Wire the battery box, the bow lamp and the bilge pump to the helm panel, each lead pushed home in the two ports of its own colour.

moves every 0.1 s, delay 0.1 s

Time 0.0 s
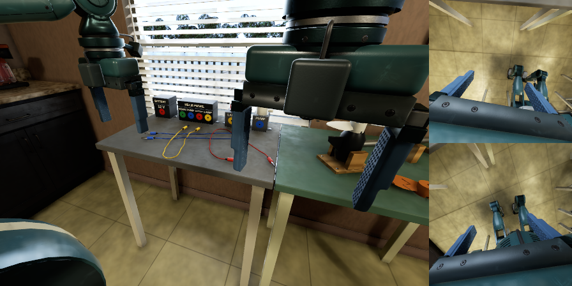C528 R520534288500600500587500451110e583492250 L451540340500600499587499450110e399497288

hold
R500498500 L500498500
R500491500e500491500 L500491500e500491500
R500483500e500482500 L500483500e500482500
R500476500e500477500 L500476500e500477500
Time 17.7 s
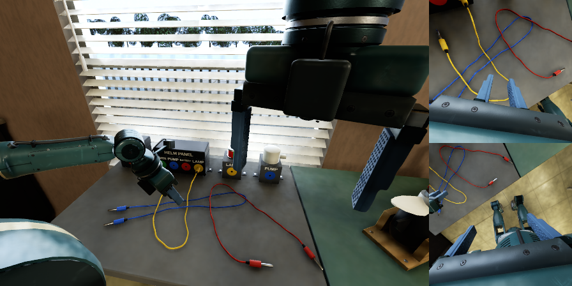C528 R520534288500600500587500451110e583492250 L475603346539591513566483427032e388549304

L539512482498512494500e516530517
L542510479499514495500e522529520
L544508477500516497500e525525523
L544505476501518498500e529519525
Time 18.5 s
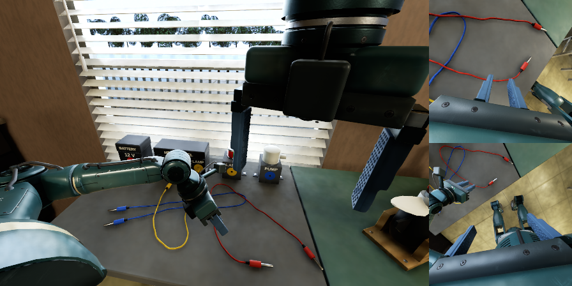C528 R520534288500600500587500451110e583492250 L509609327547588493524479405032e410564323

L527499479507517503500e533493521
L521500482507516504500e530490518
L516501484507514504500e527488515
L512501488507512504500e524488512
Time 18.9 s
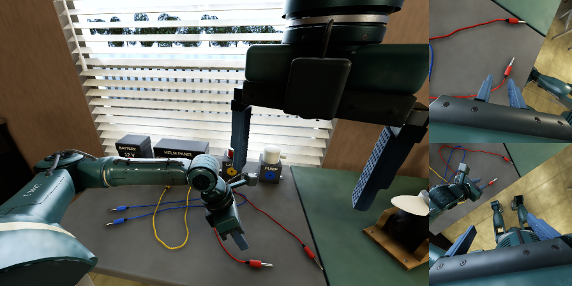C528 R520534288500600500587500451110e583492250 L519609319540591491501490400032e423560331

L509500491506510504500e521490509
L507500494505508503500e516490507
L504501496504506502500e510490505
L502501497503504501500
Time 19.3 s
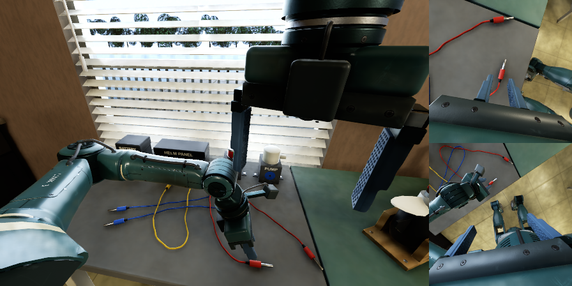C528 R520534288500600500587500451110e583492250 L523609315535594494487498401032e430556334

hold
hold
hold
L501506500
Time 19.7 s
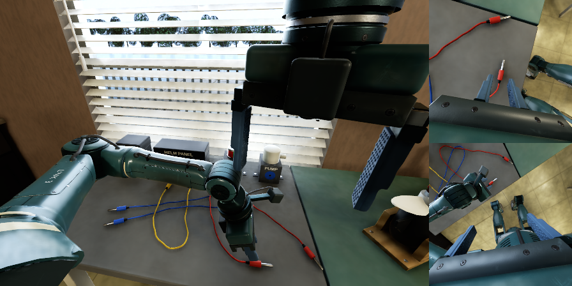C528 R520534288500600500587500451110e583492250 L523609315534594495485500401032e431555334

L502512499
L502516499
L503517499
L503518499500501501500
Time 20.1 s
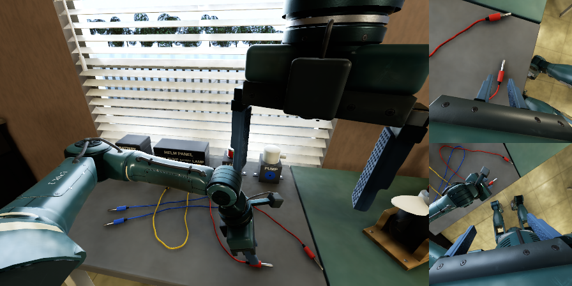C528 R520534288500600500587500451110e583492250 L524614314534594495485500401032e432559334

L502518499
L502517499
L502514498
L501508499
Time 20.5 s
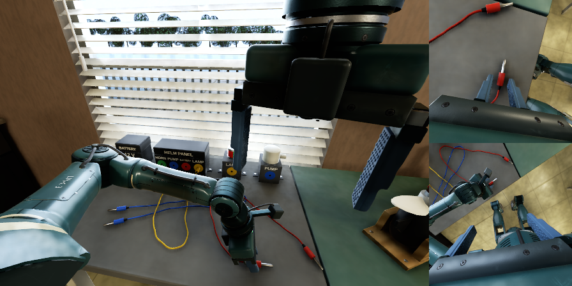C528 R520534288500600500587500451110e583492250 L525622314533594495484500401032e434562334

L500503500
hold
L500501500500500500468
hold
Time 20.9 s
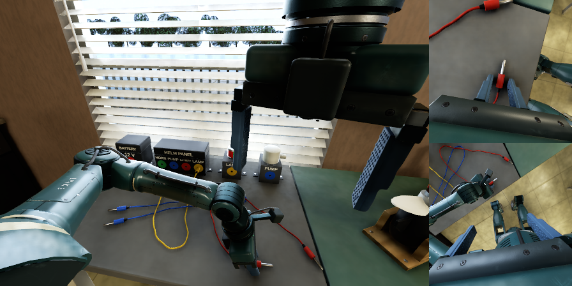C528 R520534288500600500587500451110e583492250 L525623313533594494484500401030e434562334

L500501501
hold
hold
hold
